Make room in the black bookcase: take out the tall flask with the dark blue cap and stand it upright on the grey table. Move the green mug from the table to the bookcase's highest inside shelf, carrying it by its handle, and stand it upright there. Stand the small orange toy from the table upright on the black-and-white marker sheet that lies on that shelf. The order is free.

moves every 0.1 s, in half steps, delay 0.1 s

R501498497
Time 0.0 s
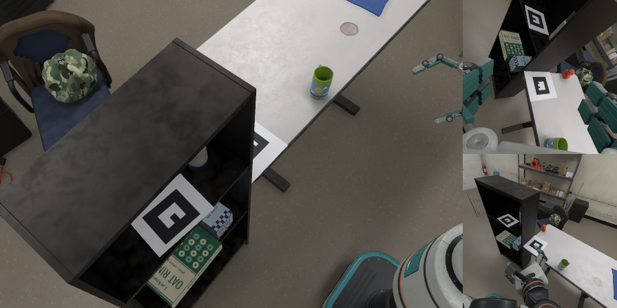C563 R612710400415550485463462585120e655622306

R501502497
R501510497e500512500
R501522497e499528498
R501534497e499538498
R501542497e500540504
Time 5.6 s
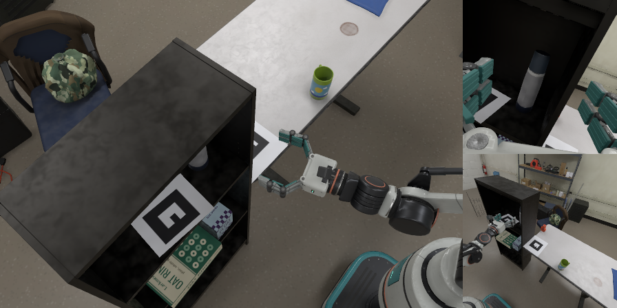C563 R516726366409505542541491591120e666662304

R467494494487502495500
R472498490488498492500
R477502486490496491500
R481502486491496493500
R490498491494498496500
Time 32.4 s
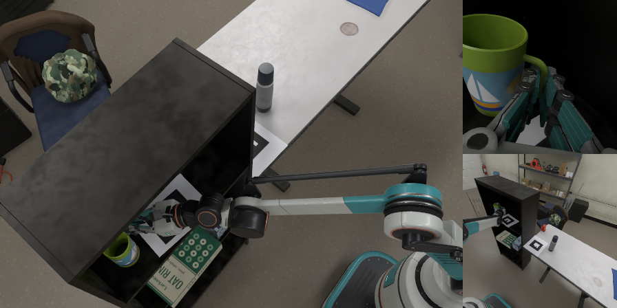C563 R421771335407536494494499600007e587698320

R503512501
R502508499
hold
hold
R500508500504498498514
hold
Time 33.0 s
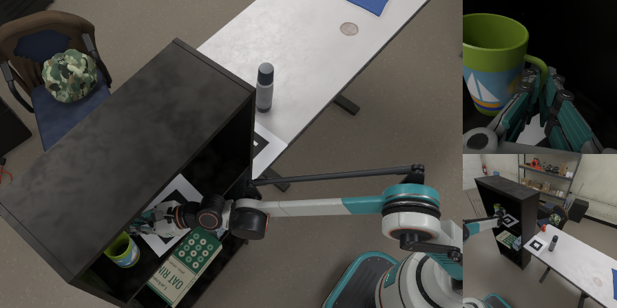C563 R422772335407535494495501600007e586699320

hold
hold
hold
R504498500
R516494502
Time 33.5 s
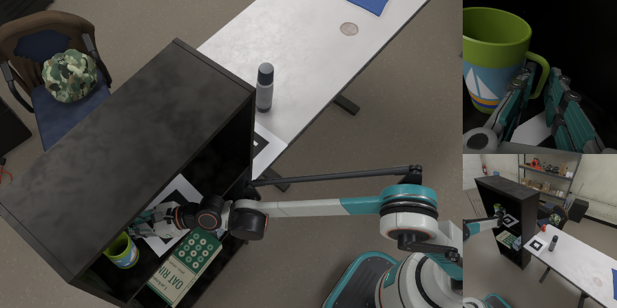C563 R421773335407535494494500600021e586699320

R534488503
R547480505
R552476505
R559478508499500498500
R571484516499502498500
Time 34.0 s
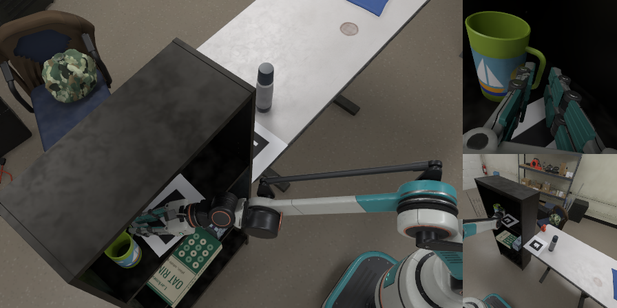C563 R433769336407536495494500600022e596691320

R585488524501502497500
R596490530500502496500
R603496536500504494500
R601502541500506494500
R598506544500506494500
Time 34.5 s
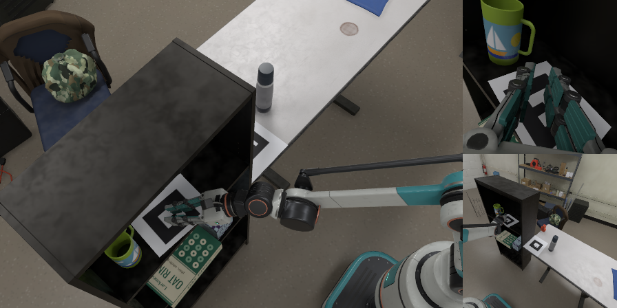C563 R460769345408540498498500600022e613681320

R599508546500506494500
R599508546500506494500
R599510546499506492500
R599510548499506492500
R599512548500508494500
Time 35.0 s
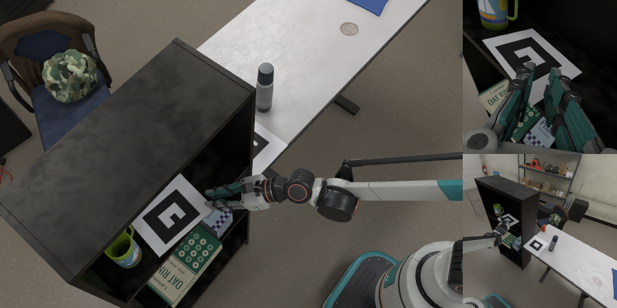C563 R487772358411546502503501600022e630676319

R598514549500508494500
R598514549501508491500
R597514551501510491500
R594514555501510491500
R587516564501510491500
